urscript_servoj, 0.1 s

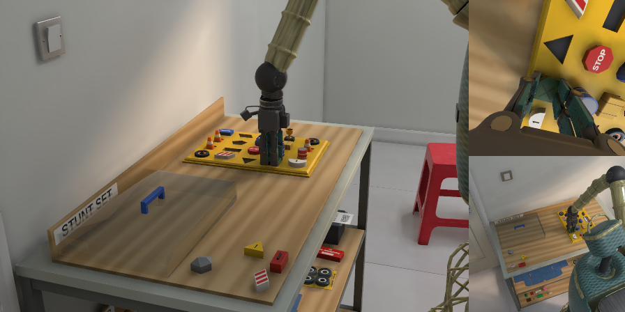R joints 131 13 15 114 -47 -28 48, 670 -173 842, 0 0 -100, -6 -100 0, 33. Torso joints 628. Camera 295 1398 1512, 27 -88 -38, -96 -28 -3
servoj([2.2936, 0.2224, 0.2705, 1.9817, -0.8150, -0.4828, 0.8370])
rq_move(180)
set_torso([0.628])

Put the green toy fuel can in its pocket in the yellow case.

servoj([2.2920, 0.2226, 0.2699, 1.9812, -0.8154, -0.4812, 0.8368])
rq_move(157)
